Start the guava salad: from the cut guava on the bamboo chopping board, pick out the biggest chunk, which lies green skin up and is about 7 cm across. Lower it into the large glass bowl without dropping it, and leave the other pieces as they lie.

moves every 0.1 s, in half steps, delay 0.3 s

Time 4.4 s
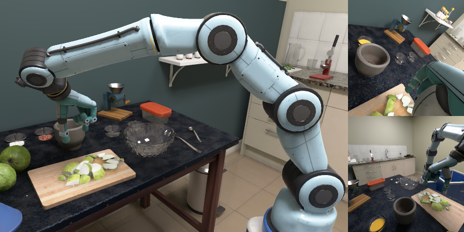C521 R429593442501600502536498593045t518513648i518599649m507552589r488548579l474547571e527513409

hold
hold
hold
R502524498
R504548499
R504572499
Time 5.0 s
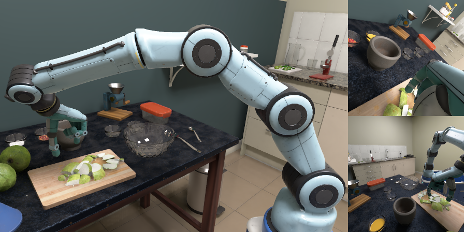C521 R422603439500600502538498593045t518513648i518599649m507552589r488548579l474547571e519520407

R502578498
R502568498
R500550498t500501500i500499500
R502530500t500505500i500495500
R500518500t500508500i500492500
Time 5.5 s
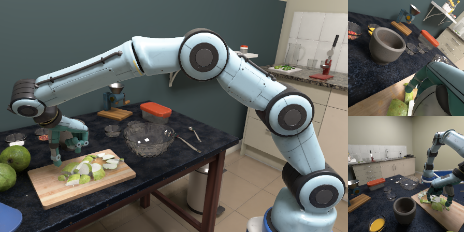C521 R422614439500600501538499593045t518513648i518599649m507552589r488548579l474547571e518523407

Rt500510500i500490500
Rt500501500i500499500
Rt500505499i500496499m500500498r500500498l501500498
Rt500507499i500494499m500500496r500500496l501500497
hold
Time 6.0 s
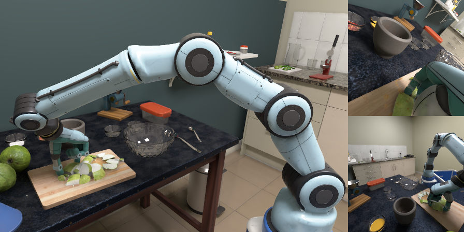C521 R422621438500600501538499593035t518519648i518591649m507552589r488548579l474547571e516525407

Rt500508499i500494499m500500496r500500496l501500497
Rm500500496l500500497
Rm500500496r500500497
R500496502m500500496r500501497l500501497
R500480502
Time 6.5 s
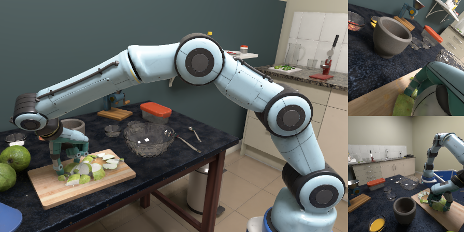C521 R422621438500600501538499593033t518520648i518589649m507552584r488548575l475547568e516525407

R497456504m500501497r500501497l500501498
R499426506
R509408518
R537402536i501494500r499502499l500501499
R564410553
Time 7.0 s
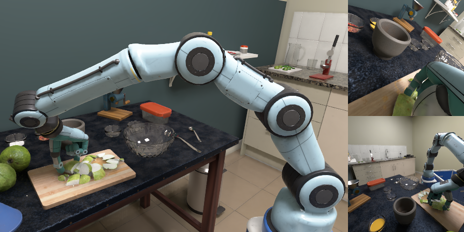C521 R422620439500600501538499593032t518521648i518589649m507552579r489548571l475548564e517524407

R589432567
R602456573500500498500
R611474577
R615484577
R615492579
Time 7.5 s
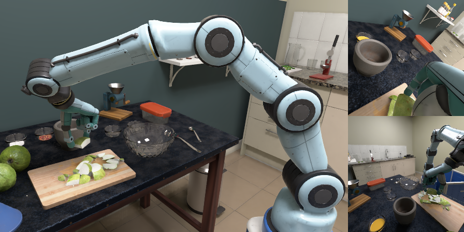C521 R429601446500600501538499593032t518521648i518589649m507553577r488550568l474549562e528513411

R613496577
R613498577
R616502575
R613510577
R601522567
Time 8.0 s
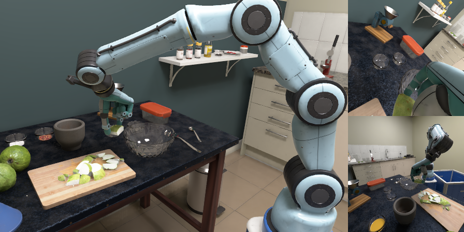C521 R456596465500600501537499593032t518521648i518589649m507553577r488550568l474549562e549501417

R573538548
R544542529
R520532513
hold
hold
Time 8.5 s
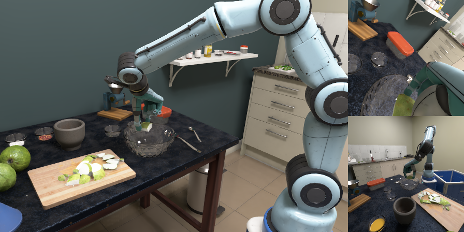C521 R479599480500600501537499593032t518521648i518589649m507553577r488550568l474549562e565495419

hold
R500522500
R500546500
R500576500
R500586500
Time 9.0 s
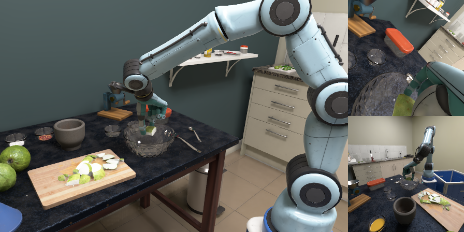C521 R482603482501600501538498593032t518521648i518589649m507553577r488550568l474549562e565496420

R500576500
R500556500
R500536500
R502526500
R500514500
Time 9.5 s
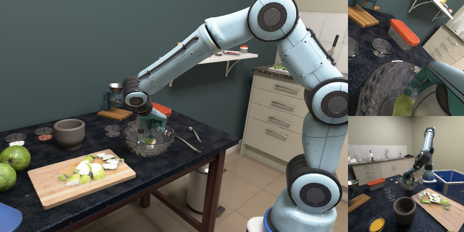C521 R482618482501600501538498593032t518521648i518589649m507553577r488550568l474549562e559500422

hold
hold
hold
Rt500503500i500497500
Rt500499500i500499500
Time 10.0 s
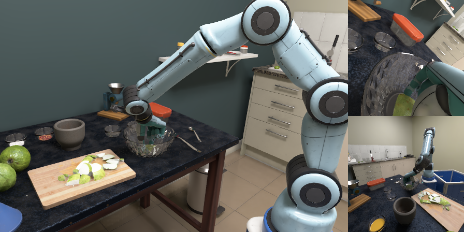C521 R482623482501600501538498593032t517521648i518589649m507553577r488550568l474549562e557502423

Ri500501500
Rt500499500
Rt500499500i500501500
Rt500498500i500501500
Rt500496500i500503500
hold
Rt500497500
Rt500497500
R500492498t500495500i500503500m500500502r500499502l500499501
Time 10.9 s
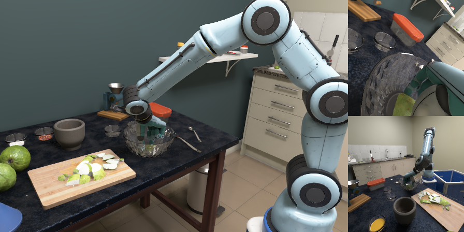C521 R482623482501600501538498593037t517518648i518593649m507553577r488550568l474549562e557502423

R500478498t501495500m500499506r500500504l501498504
R500456500i500503500m500499507r500500504l501498504
R500436500t500496500i500505500m500500507r500500504l500500504
R500414500t500494501i500508500m500500505l500500503
R500398500t500491501i500510500r500500502
R500388500t500490500i500510500r500500502l501500502
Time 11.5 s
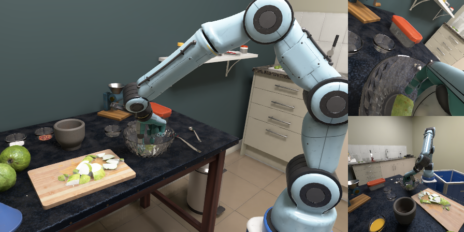C521 R482620482501600501537498593044t518512648i518597649m507552583r488550572l474547565e558501422

R502388500t500490500i500510500m500500501r500500502
R500398500t500490500i500510500l501500502
R500416500t500490499i500509499r500499501
R500446500t500492498i500508498r500499501l500499501
R500472500r500499501
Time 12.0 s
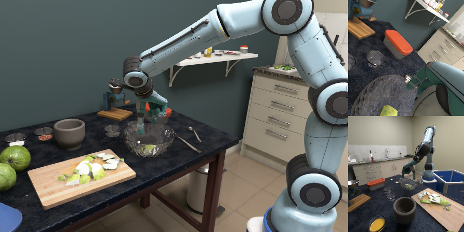C521 R482598482500600502537498593065t518499648i518612650m507552588r488550576l474547569e567495419

Rr500499501
Rr500499501
hold
hold
hold
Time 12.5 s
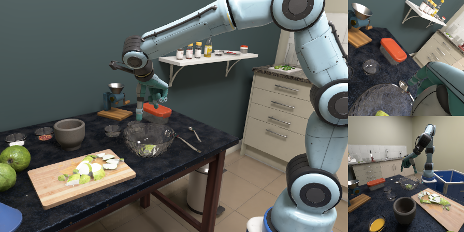C521 R482586482501600501538498593082t517488647i517624648m507552588r488548578l474546571e571493418

hold
hold
hold
hold
hold
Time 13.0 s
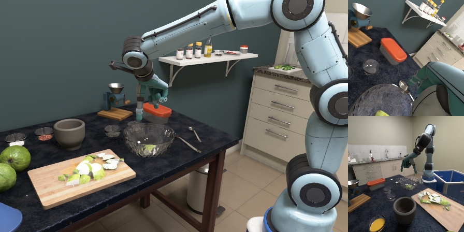C521 R482586482501600501538498593083t517487646i517624648m507552588r488548578l474546571e571493418

hold
hold
hold
hold
hold
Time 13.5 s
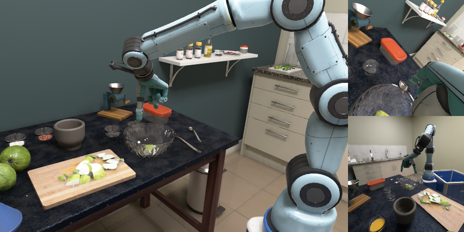C521 R482586482501600501538498593083t517487646i517624648m507552588r488548578l474546571e571493418

done
